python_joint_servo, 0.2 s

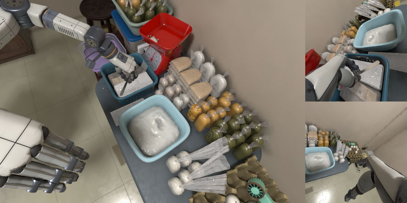R joints 130 -5 -86 53 -90 95 -122, 478 80 431, 0 0 -100, 100 0 0, 96, tips 15 -12 123, 21 106 124, 4 106 125, -13 107 122, -28 104 102. L joints 36 92 -47 92 89 -42 3, 434 461 99, 0 0 -100, -100 -3 0, 3, tips 15 -38 124, 23 -56 125, 7 -56 125, -10 -43 56, -22 -42 51. Torso joints 399. Camera 652 69 712, -11 46 -88, 96 29 3
right.servo_j([2.274, -0.082, -1.496, 0.920, -1.568, 1.662, -2.136])
right.gripper.move(0.096)
right.move_thumb(0.015, -0.012, 0.123)
right.move_index(0.021, 0.106, 0.124)
right.move_middle(0.004, 0.106, 0.125)
right.move_ring(-0.013, 0.107, 0.122)
right.move_little(-0.028, 0.104, 0.102)
left.servo_j([0.620, 1.612, -0.817, 1.611, 1.558, -0.725, 0.061])
left.gripper.move(0.003)
left.move_thumb(0.015, -0.038, 0.124)
left.move_index(0.023, -0.056, 0.125)
left.move_middle(0.007, -0.056, 0.125)
left.move_ring(-0.010, -0.043, 0.056)
left.move_little(-0.022, -0.042, 0.051)
torso.move(0.399)

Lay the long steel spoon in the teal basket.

left.servo_j([0.613, 1.608, -0.825, 1.609, 1.554, -0.710, 0.062])
left.gripper.move(0.000)
left.move_thumb(0.017, -0.050, 0.120)
left.move_index(0.022, -0.049, 0.122)
left.move_middle(0.006, -0.051, 0.123)
left.move_ring(-0.011, -0.043, 0.056)
left.move_little(-0.021, -0.042, 0.051)
